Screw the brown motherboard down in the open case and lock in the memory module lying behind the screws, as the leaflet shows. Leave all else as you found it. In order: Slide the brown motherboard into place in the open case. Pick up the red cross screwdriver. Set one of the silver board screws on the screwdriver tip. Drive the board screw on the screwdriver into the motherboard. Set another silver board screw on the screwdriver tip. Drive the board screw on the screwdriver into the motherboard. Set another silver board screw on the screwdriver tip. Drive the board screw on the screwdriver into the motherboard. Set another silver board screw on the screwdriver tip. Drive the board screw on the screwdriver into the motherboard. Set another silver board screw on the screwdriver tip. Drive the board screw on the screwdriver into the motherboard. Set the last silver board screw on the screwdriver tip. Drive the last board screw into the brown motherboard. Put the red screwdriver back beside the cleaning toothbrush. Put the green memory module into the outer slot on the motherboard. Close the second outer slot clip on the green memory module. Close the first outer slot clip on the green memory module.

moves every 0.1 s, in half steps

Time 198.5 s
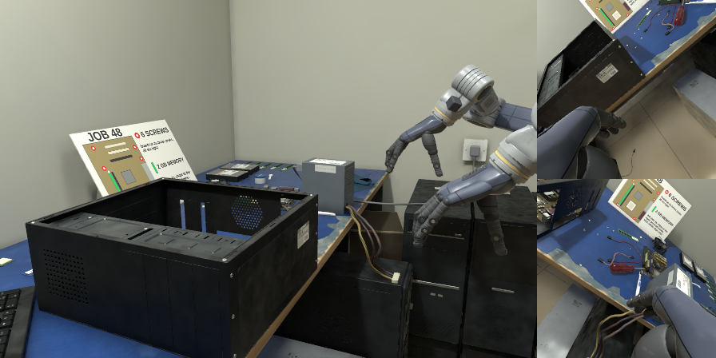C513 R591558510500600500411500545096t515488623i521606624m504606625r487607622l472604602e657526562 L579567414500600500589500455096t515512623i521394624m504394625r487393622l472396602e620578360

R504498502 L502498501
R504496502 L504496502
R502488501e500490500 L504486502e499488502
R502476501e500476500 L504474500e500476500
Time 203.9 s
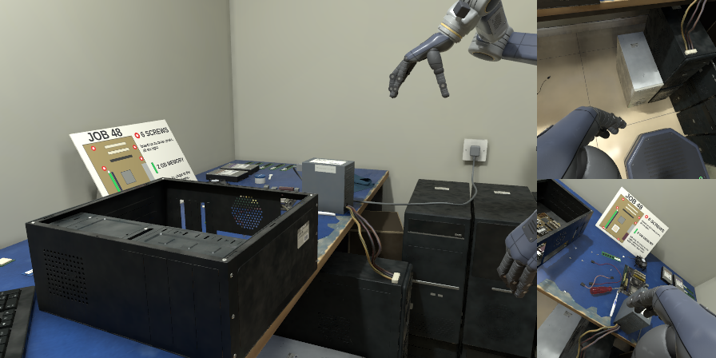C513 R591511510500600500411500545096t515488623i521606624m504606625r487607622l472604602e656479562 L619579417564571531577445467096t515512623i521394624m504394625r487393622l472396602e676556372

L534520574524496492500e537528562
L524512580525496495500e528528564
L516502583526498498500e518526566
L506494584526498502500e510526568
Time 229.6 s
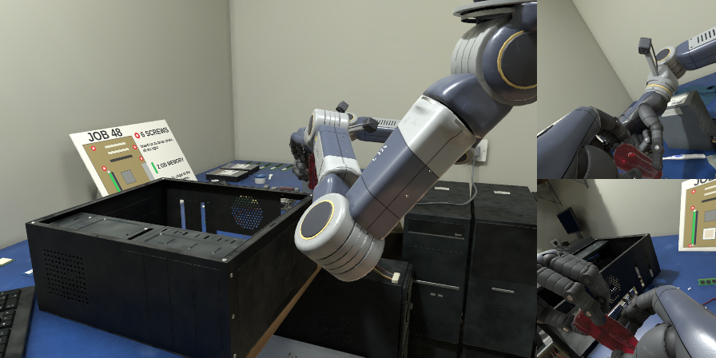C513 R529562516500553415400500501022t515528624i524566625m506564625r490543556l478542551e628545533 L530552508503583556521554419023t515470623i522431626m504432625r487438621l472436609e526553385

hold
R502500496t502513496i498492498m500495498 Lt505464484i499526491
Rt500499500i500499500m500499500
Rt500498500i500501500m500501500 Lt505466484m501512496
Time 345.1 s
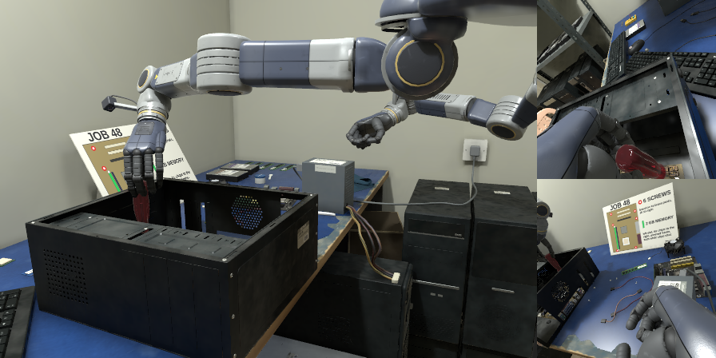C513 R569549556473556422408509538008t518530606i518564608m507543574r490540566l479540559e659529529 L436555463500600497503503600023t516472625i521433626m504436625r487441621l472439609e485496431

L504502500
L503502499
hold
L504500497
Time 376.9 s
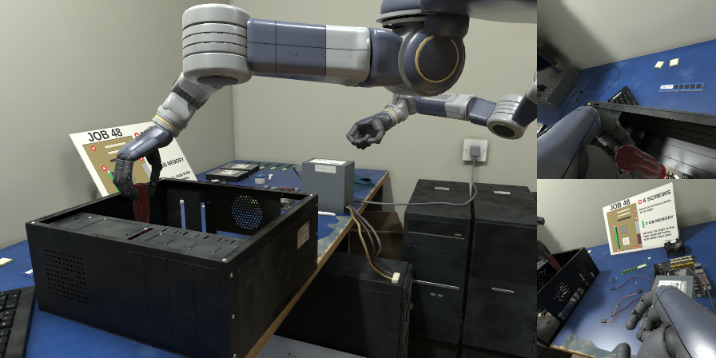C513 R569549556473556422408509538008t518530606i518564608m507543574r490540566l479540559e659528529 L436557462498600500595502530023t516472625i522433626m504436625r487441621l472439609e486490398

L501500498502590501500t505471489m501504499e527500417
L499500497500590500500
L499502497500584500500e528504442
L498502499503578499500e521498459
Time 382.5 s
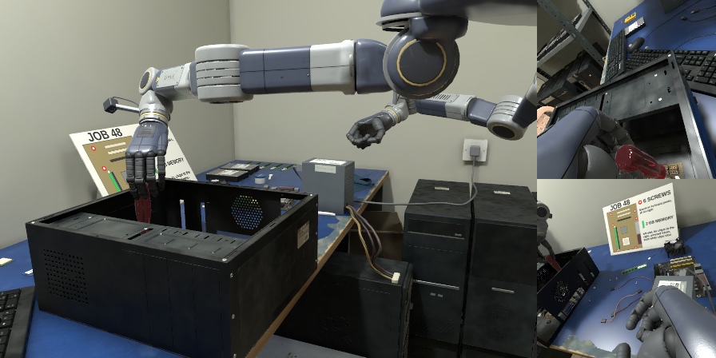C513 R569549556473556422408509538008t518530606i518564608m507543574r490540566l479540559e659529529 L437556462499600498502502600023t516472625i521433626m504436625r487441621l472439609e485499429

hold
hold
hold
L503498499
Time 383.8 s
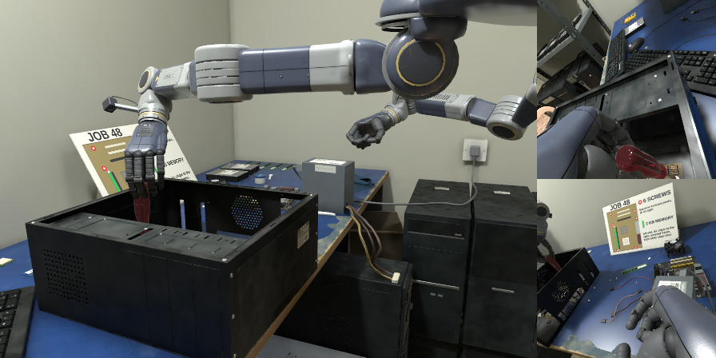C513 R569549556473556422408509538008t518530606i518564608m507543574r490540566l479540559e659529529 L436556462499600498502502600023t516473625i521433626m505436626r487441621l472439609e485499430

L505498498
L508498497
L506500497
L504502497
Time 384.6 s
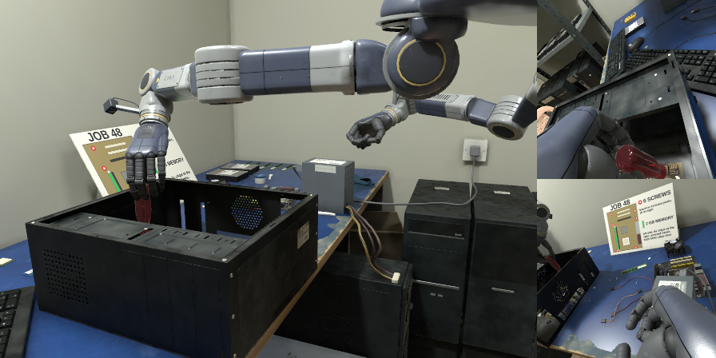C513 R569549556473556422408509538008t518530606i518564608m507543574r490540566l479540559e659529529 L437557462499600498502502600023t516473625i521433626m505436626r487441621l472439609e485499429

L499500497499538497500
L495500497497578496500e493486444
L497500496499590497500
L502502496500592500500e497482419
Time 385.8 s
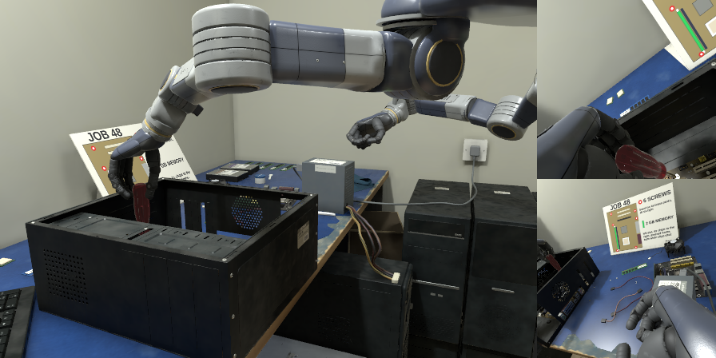C513 R569549556473556422408509538008t518530606i518564608m507543574r490540566l479540559e659529529 L436557462497600499592502462023t516473625i521433626m504437625r487441621l472439609e493493382

L501502498501578498500t503470489i499523491
L497500496502570501500t503469488i499524491m500505498
L498500499502568501500t503468488m500506498e505540491
L498500499500568500500
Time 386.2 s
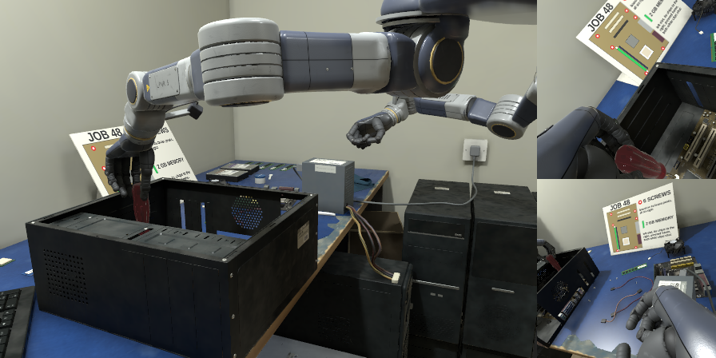C513 R569549556473556422408509538008t518530606i518564608m507543574r490540566l479540559e659529529 L435557462497600500559502419023t516472625i520433625m504437625r487441621l472439609e496497377

L500500500500570500500e495568518
L502500501500576500500e486574540
L502500501500584500500t504469489
L502502501500590500500
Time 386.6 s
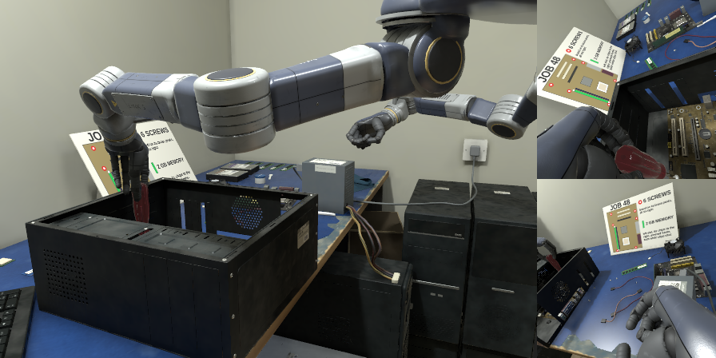C513 R569549556473556422408509538008t518530606i518564608m507543574r490540566l479540559e659529529 L435557462498600502502502400023t516472625i520433625m504437625r487441621l472439609e493510384

L502502501500592500500t503470489i500523492m501505498
L504500502500568500500
L504500502499530502500t503471490
hold
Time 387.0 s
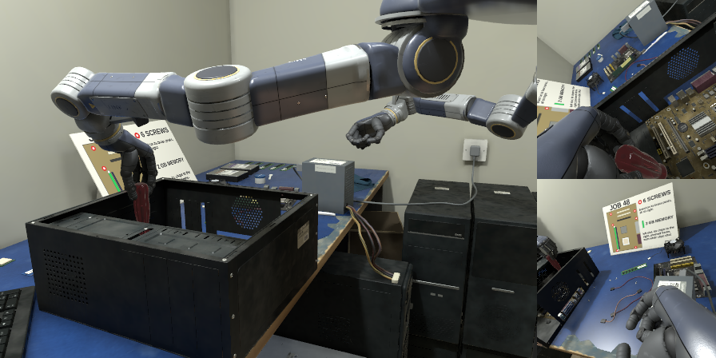C513 R569549556473556422408509538008t518530606i518564608m507543574r490540566l479540559e659529529 L435557463499600503463503407023t515472625i522433626m504436625r487441621l472439609e487509399

L503500495
hold
L501496498
L503488499t505472490i498522492e496488503
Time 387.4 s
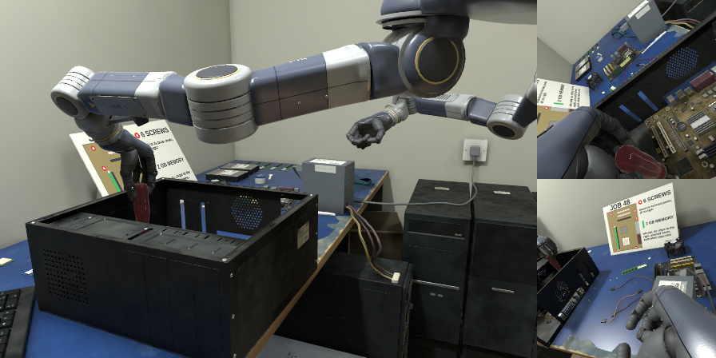C513 R569549556473556422408509538008t518530606i518564608m507543574r490540566l479540559e659529529 L435557463499600503464502407023t515472625i522433626m504436625r487441621l472439609e487509399

L503480499500474500500e507492470
L502476496500434500500e525500425
L504480493500412500500e534502414
L505486494502410501500t504470489i500523492e532490426
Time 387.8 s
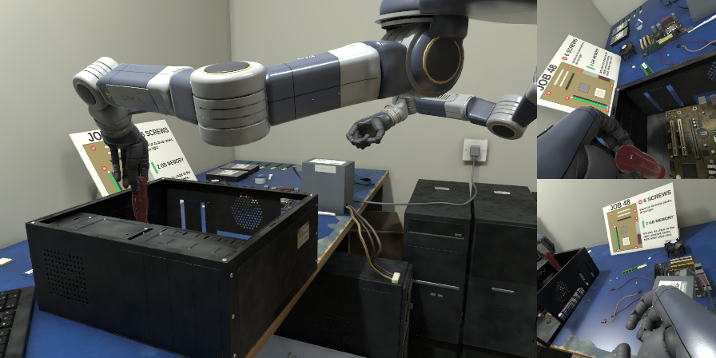C513 R569549555473556422408509538008t518530606i518564608m507543574r490540566l479540559e659529529 L435553462498600501513501401023t516473625i520433626m504437625r487441621l472439609e492508385

L505494498502414501500e523474447
L504498502502420501500
L504498502503426499500
L504496500503428499500e499466497
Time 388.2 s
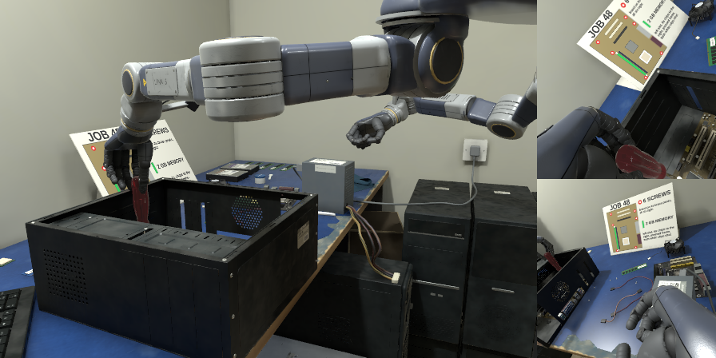C513 R569549556473556422408509538008t518530606i518564608m507543574r490540566l479540559e659529529 L435553462497600500566502425023t516472625i522433626m504436625r487441621l472439609e496501376

L504496497500428500500t503471490
L505496498500428500500
L505498498500420500500
L504498500500410500500
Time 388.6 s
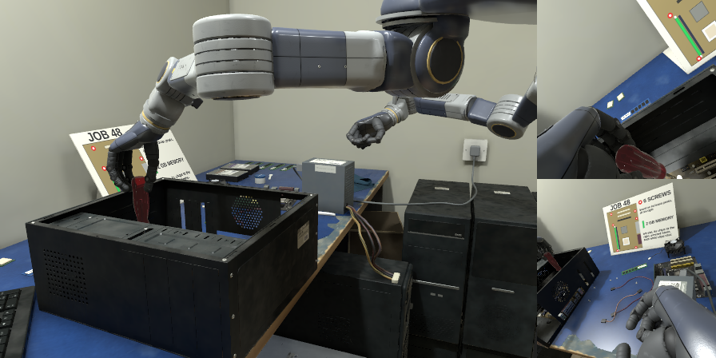C513 R569549556473556422408509538008t518530606i518564608m507543574r490540566l479540559e659529529 L435553462498600499597502475023t515472625i522433626m504436625r487441621l472439609e493495380

L504498502500404500500t504472490i498522492e465486576
L503498499500400500500
L503496499500398500500
L504496500501396498500e476510607
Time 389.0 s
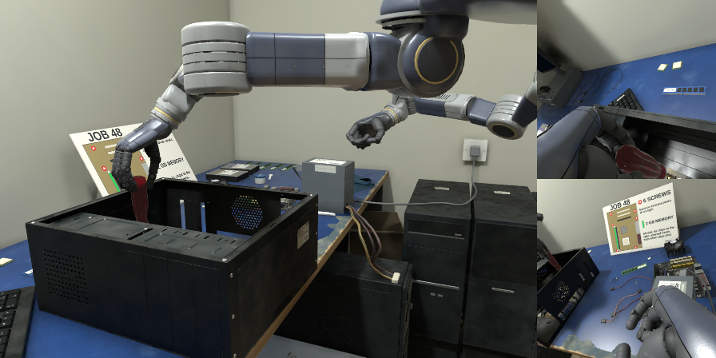C513 R569549556473556422408509538008t518530606i518564608m507543574r490540566l479540559e659529529 L435553462498600498587502548023t515473625i522433626m504436625r487441621l472439609e486495398

L507498499499396497500
L506498501499398497500e490512610
L506500501499402497500
L506498501499408497500
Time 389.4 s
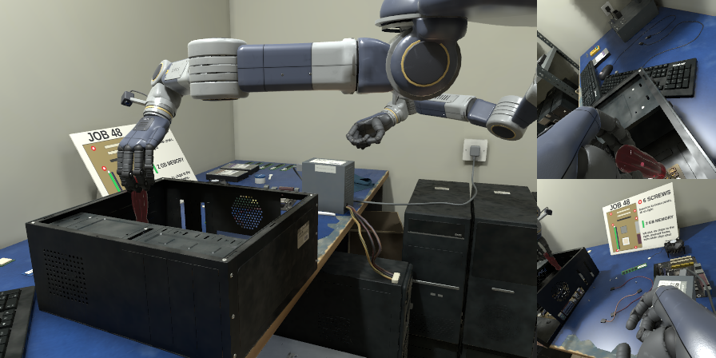C513 R569549556473556422408509538008t518530606i518564608m507543574r490540566l479540559e659529529 L435553462501600498530502596023t515473625i522433626m504436625r487441621l472439609e484497420

L508502502499422497500t505471490e514506586
L507508499500456500500e507500556
L504512497
L505510496
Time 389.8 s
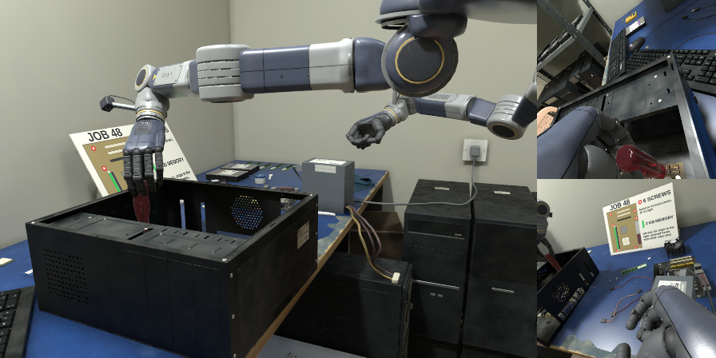C513 R569549556473556422408509538008t518530606i518564608m507543574r490540566l479540559e659529529 L436555463502600498502502600023t516472625i522433626m504436625r487441621l472439609e485499431

L504504497
hold
hold
hold
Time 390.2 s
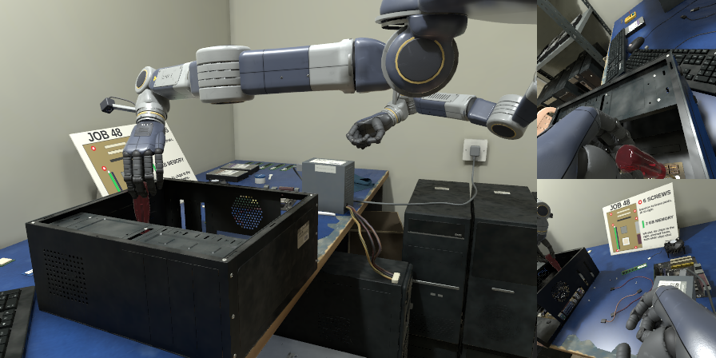C513 R569549556473556422408509538008t518530606i518564608m507543574r490540566l479540559e659529529 L436556463502600498502502600023t516472625i522433626m504436625r487441621l472439609e485499431

L504498497
hold
L503500499
L502500501
L502500501
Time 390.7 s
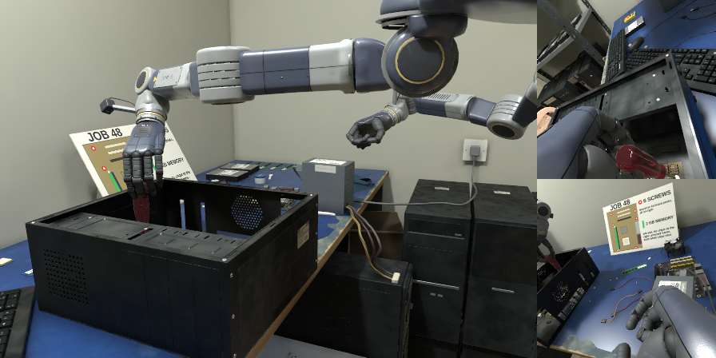C513 R569549556473556422408509538008t518530606i518564608m507543574r490540566l479540559e659529529 L436556463502600498502502600023t516472625i522433626m504436625r487441621l472439609e486499432

L503502499
L504502497
L504500497
hold
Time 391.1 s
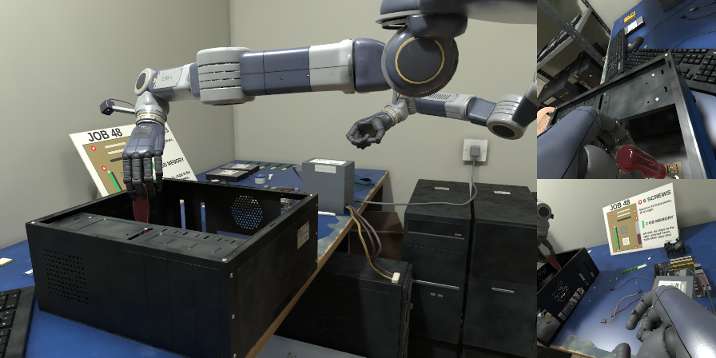C513 R569549556473556422408509538008t518530606i518564608m507543574r490540566l479540559e659529529 L435557463502600498502502600023t516472625i522433626m504436625r487441621l472439609e486500432

hold
L504500497500534500500
L507500495501568503500
L507500490501582503500e492484412
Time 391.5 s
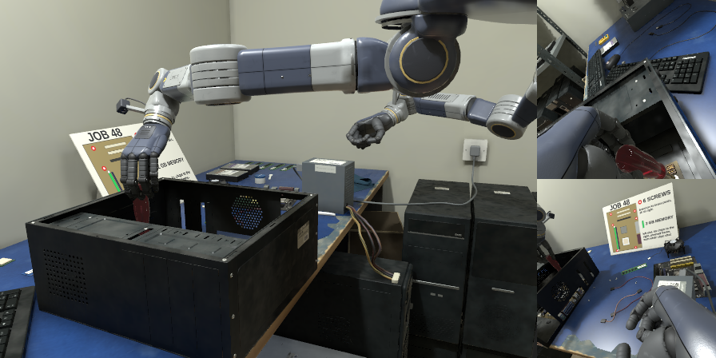C513 R569549556473556422408509538008t518530606i518564608m507543574r490540566l479540559e659529529 L436557462500600498535502594023t516472625i522433626m504436625r487441621l472439609e484499424

L504500493502588501500e498480418
L503500495500590500500e502482418
L502502496500590500500
L502500496500590500500e516488413
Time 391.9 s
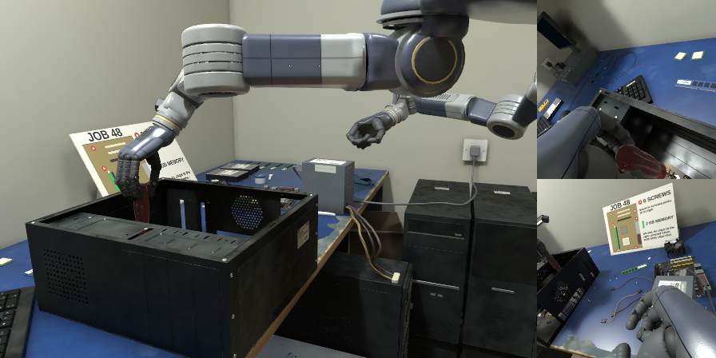C513 R569549556473556422408509538008t518530606i518564608m507543574r490540566l479540559e659529529 L436557462499600499587502550023t516472625i522433626m504436625r487441621l472439609e485495404

L501500498500590500500
L499502497500590500500e525494421
L499502497500590500500
L499500497500588500500
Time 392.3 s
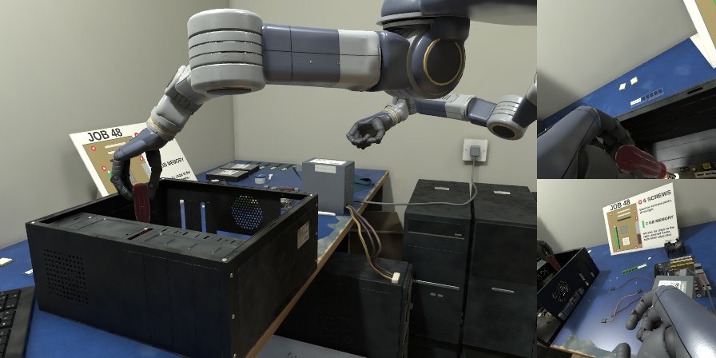C513 R569549556473556422408509538008t518530606i518564608m507543574r490540566l479540559e659529529 L436557462498600499599501483023t516472625i522433626m504437625r487441621l472439609e491494386

Re496498500 L498502499503582499500e526500450
L498502499503576499500
L499500497500570500500e512514477
L499500497500568500500
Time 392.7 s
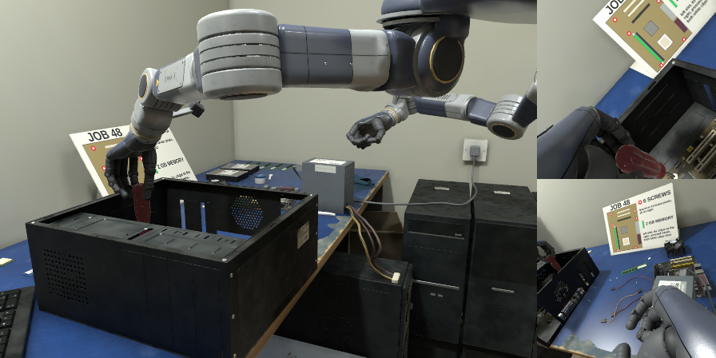C513 R569549556473556422408509538008t518530606i518564608m507543574r490540566l479540559e658529529 L435557462498600500573501432023t516472625i522433626m504437625r487441621l472439609e495495377

L498502499500568500500
L498500499500568500500
L499500502502572501500e491570531
L502500501501580498500
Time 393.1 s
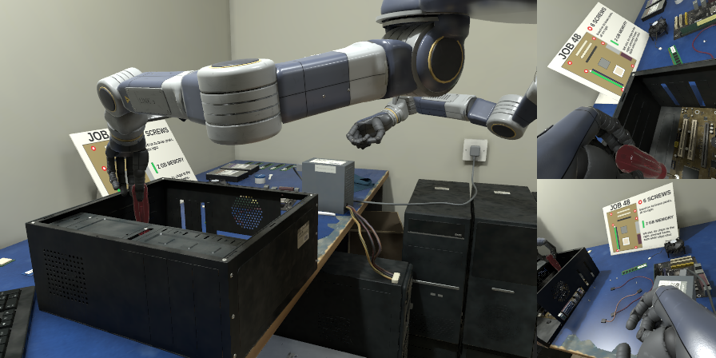C513 R569549556473556422408509538008t518530606i518564608m507543574r490540566l479540559e658529529 L435557462498600501527502404023t516472625i522433626m504437625r487441621l472439609e495507380

L502500501498588499500
L502502501500592500500
L504502502500582500500
L504500502500548500500
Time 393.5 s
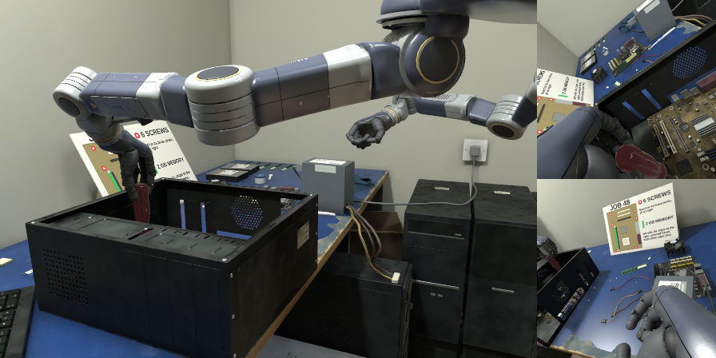C513 R569549556473556422408509538008t518530606i518564608m507543574r490540566l479540559e658529529 L435557463500600502466502406023t516472625i522433626m504437625r487441621l472439609e488509397

L504500500499516502500
hold
hold
L502492496
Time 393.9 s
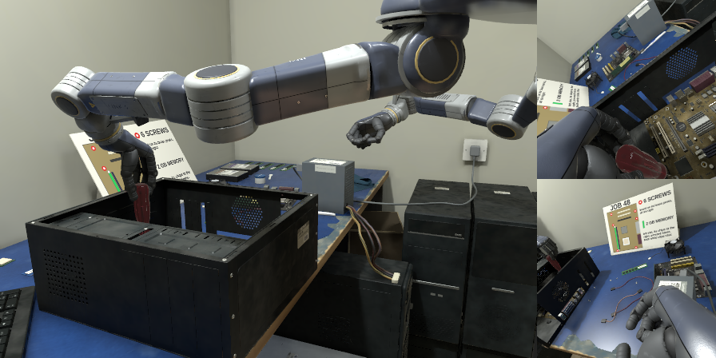C513 R569549555473556422408509538008t518530606i518564608m507543574r490540566l479540559e659529529 L435557463499600502464502407023t516472625i522433626m504437625r487441621l472439609e487509399

L501486498498494499500
L501480498500460500500e509496457
L502476496500426500500e527498417
L505480494500412500500e535500415
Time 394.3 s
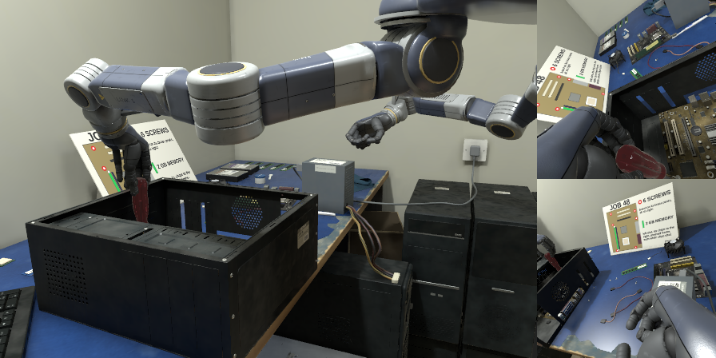C513 R569549556473556422408509538008t518530606i518564608m507543574r490540566l479540559e659529529 L434554462499600501500501400023t516472625i522433626m504437625r487441621l472439609e490508389

L505490494502410501500e532492429
L504496497503414499500e525480448
L504498500503422499500
L504498500500426500500
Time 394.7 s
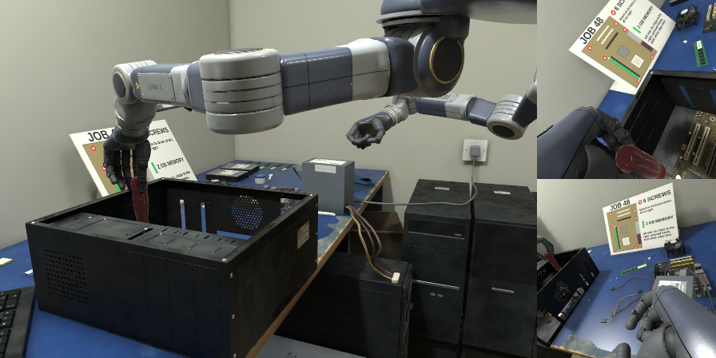C513 R569549556473556422408509538008t518530606i518564608m507543574r490540566l479540559e659529529 L435553462499600500559501420023t516472625i522433626m504437625r487441621l472439609e496504377

L505496498500424500500
L505496498502424501500
L505498498503422499500
L505498498501414498500
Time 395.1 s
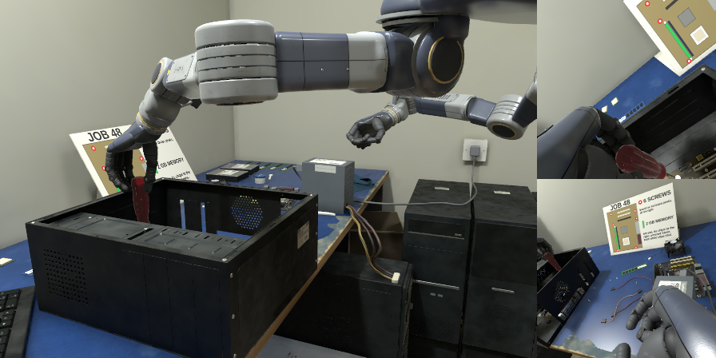C513 R569549556473556422408509538008t518530606i518564608m507543574r490540566l479540559e659529529 L435553461499600500594501467023t516472625i522433626m504437625r487441621l472439609e494497379

L504498500500406500500
L504496502500402500500e463494584
L504496500498400499500
L504496500498398499500e470502606
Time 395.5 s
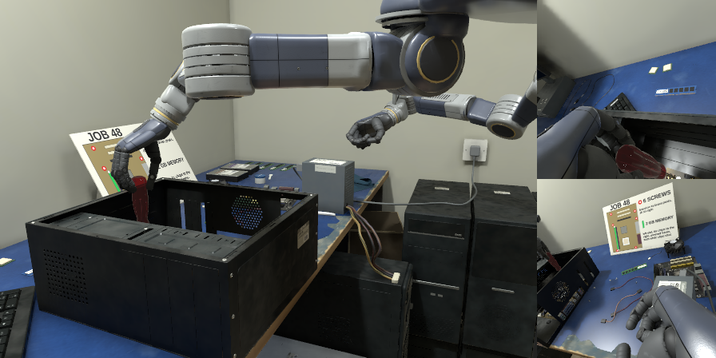C513 R569549556473556422408509538008t518530606i518564608m507543574r490540566l479540559e658529529 L435553462499600499592501540023t516472625i522433626m504437625r487441621l472439609e487496395

L506498501500398500500
L506498501499398497500e487516608
L506500501499398497500
L506500501499402497500e503510603
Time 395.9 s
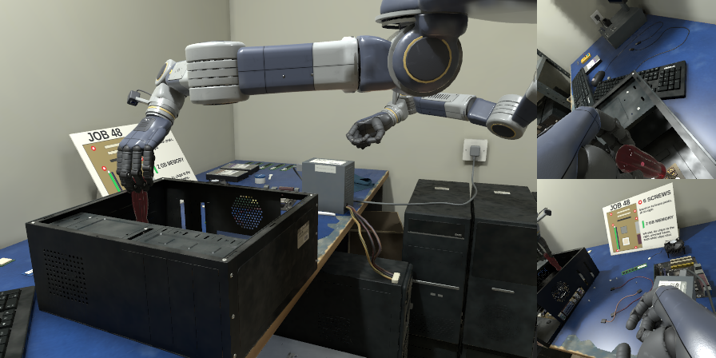C513 R569549556473556422408509538008t518530606i518564608m507543574r490540566l479540559e659529529 L436553462500600499538501593023t516472625i522433626m504437625r487441621l472439609e484499417

L506500501499408497500
L506502501500440500500e508500572
Re495498502 L507512499500478500500
L505512496e502504510
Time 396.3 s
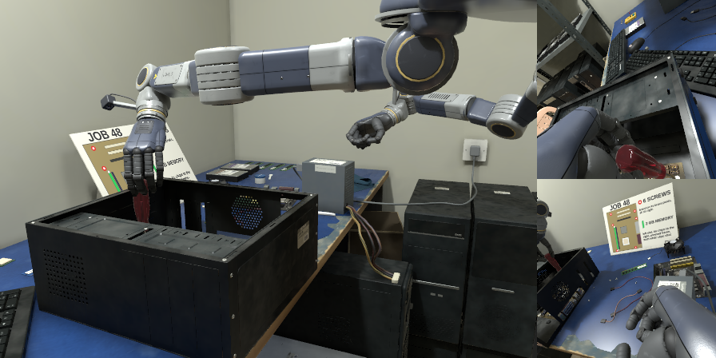C513 R569550556473556422408509538008t518530606i518564608m507543574r490540566l479540559e659528529 L436555462501600499502501600023t516472625i522433626m504437625r487441621l472439609e485499430

L504508497
hold
L503500499
hold
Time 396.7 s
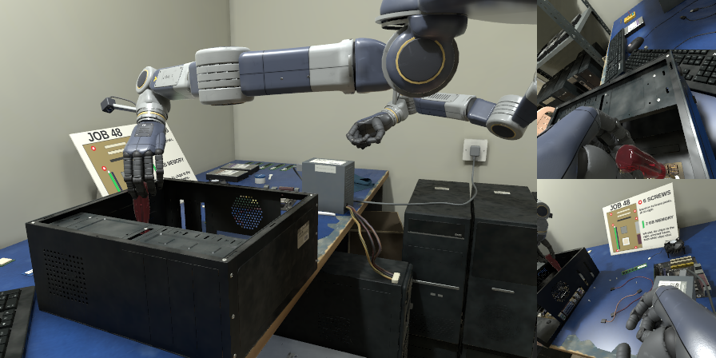C513 R569549556473556422408509538008t518530606i518564608m507543574r490540566l479540559e659529529 L436556463501600499502501600023t516472625i522433626m504437625r487441621l472439609e485500431

hold
L505498498
L504500497
L504500497
L504502497
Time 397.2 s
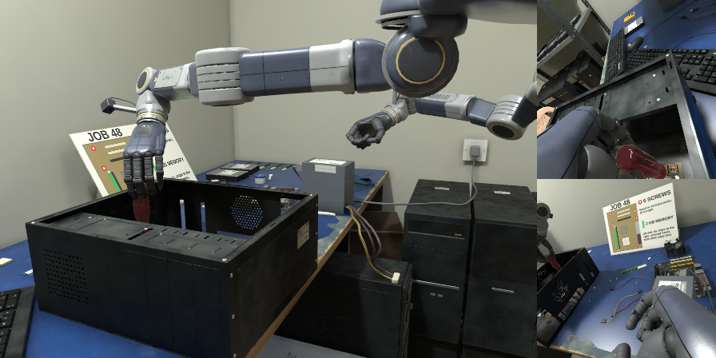C513 R569549556473556422408509538008t518530606i518564608m507543574r490540566l479540559e659529529 L436556462501600499503501600023t516472625i522433626m504437625r487441621l472439609e485500430

hold
L503500499
hold
hold
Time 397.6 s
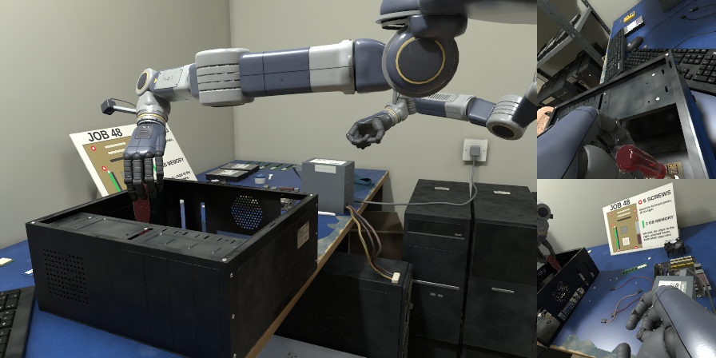C513 R569549556473556422408509538008t518530606i518564608m507543574r490540566l479540559e659529529 L436557462501600499503501600023t516472625i522433626m504437625r487441621l472439609e485500431

hold
L504500497500538500500
L505500496500578500500e490492429
L505500494500590500500
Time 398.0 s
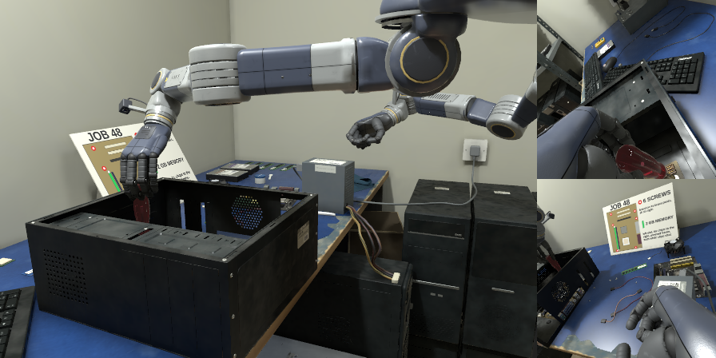C513 R569549556473556422408509538008t518530606i518564608m507543574r490540566l479540559e659529529 L436557462500600498539502592023t516472625i522433626m504437625r487441621l472439609e484499422

L503500495502590501500e500484414
L502500496502590501500
L502500496500590500500e509484417
L501500498500590500500
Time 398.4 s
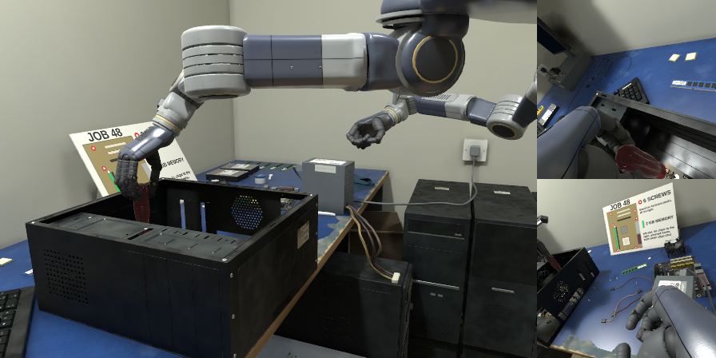C513 R569549556473556422408509538008t518530606i518564608m507543574r490540566l479540559e659529529 L436557462499600499589501545023t516472625i522433626m504437625r487441621l472439609e485496402

L501500498500590500500e523492417
L500500496500590500500
L500500496502588501500e530502425
L498502499502584501500
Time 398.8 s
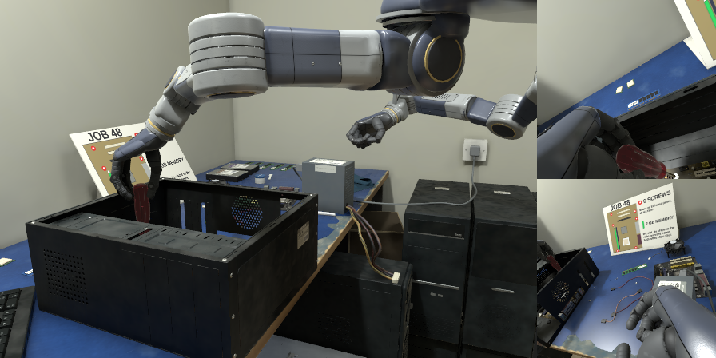C513 R569549556473556422408509538008t518530606i518564608m507543574r490540566l479540559e658528529 L436557462498600499598502478022t519473625i522433626m504437625r487441621l472439609e491495384

Re497496501 L500502500501582498500t501471490i498523492m501504499e522496457
L498500499501576498500
L496500498502570501500t497472490m501502500
L498500499502568501500
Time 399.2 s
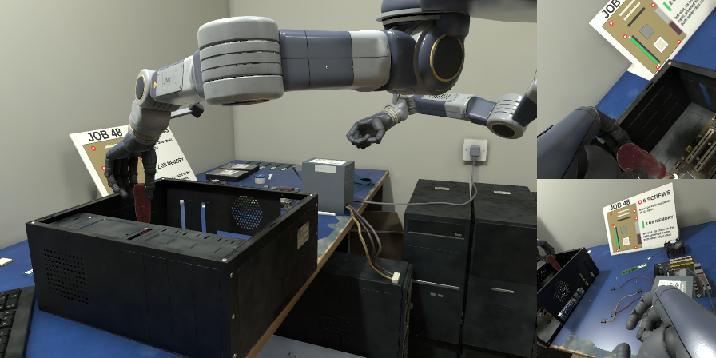C513 R569549556473556422408509538008t518530606i518564608m507543574r490540566l479540559e658528529 L435557462498600500570501429022t523472625i519432626m505438625r487441621l472439609e496496377

L498500499500568500500t493474491i501521493m501501500
L498500499500570500500t492475491
L501500503500576500500t491476492i501520494
L503500504500584500500t490476492
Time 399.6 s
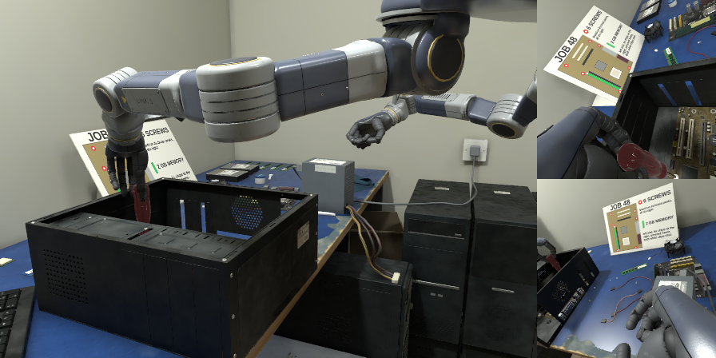C513 R569549556473556422408509538008t518530606i518564608m507543574r490540566l479540559e658528529 L434557462499600501523501403022t523472625i520432626m505439625r487441621l472439609e494506380

L504500502500590500500t489476492i500522493
L504502502500594500500i500521494
L504502502500578500500t488477492i501520494
L504500500499540502500t486477492m500499500
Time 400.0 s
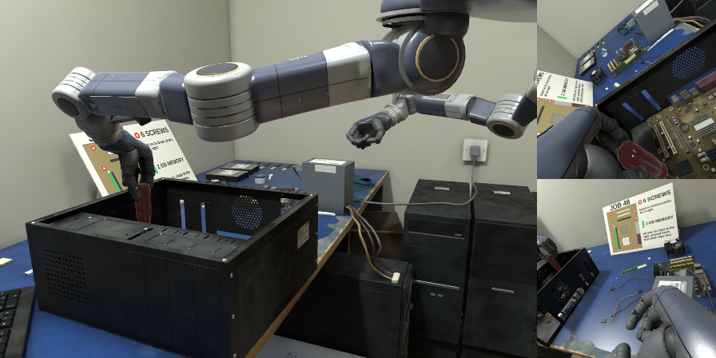C513 R569549556473556422408509538008t518530606i518564608m507543574r490540566l479540559e659528529 L435557463500600503466503406021t525471625i519431626m505439625r487441621l472439609e488508398

L504500497499514502500
Lt485478492
Lt485477491m501501499
L504500497497496501500e496492498
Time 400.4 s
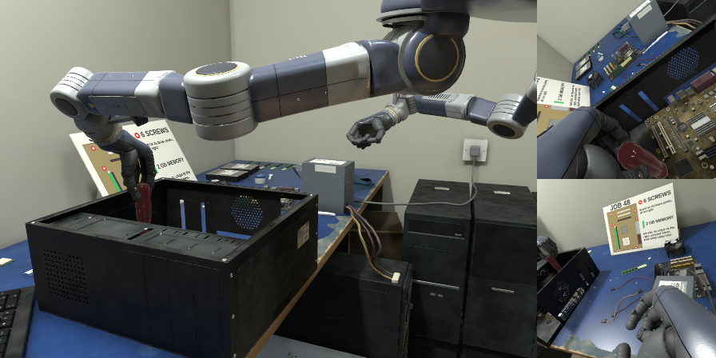C513 R569549555473556422408509538008t518530606i518564608m507543574r490540566l479540559e659528529 L435557463500600503465502406021t524471624i519430626m505438625r487441621l472439609e487508399

L503502499497486501500t484475490i501523492
L504502497500478500500t484473489i501526491
L505502496500476500500t484471488i500527490m500503499
L503500495500476500500t486468486i500529489
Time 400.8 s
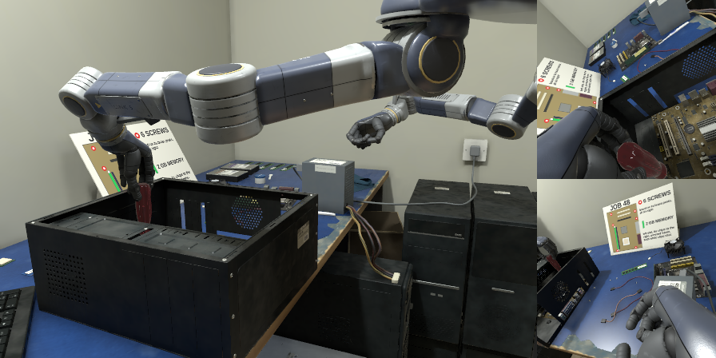C513 R569549556473556422408509538008t518530606i518564608m507543574r490540566l479540559e659529529 L435557463500600502483502402022t520471625i520431626m504437625r487441621l472439609e489508393

L502502496500476500500m500505498
L503502499499476502500i500528490
L503500499497476501500t489470487i497525491e509496478
L504500497500480500500t491471488i497524492m501505498
